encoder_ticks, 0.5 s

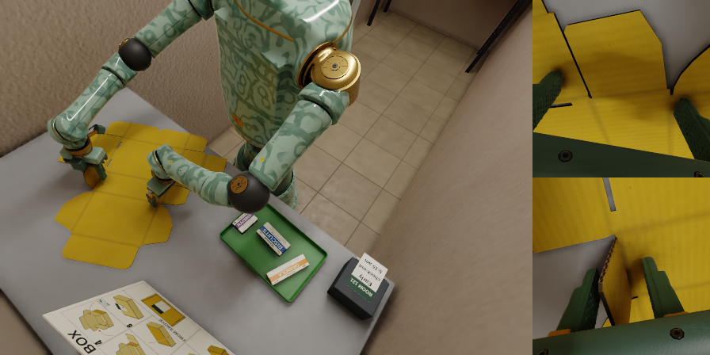R joints 63 14 -63 46 82 -91 12, 592 -171 29, 5 4 -100, -68 73 0, 40. L joints 71 16 -103 86 84 -68 24, 433 6 16, 7 -20 -98, 95 31 0, 110. Torso joints 361. Base. Camera 540 543 876, -40 -38 -84, -78 61 9
2761,2203,1335,2574,2984,1014,2179,40,2860,2235,880,3032,3001,1274,2323,110,361,0,0,2048

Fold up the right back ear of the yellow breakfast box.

2763,2198,1336,2561,2982,1019,2171,0,2851,2231,877,3016,2992,1281,2318,110,360,0,0,2048
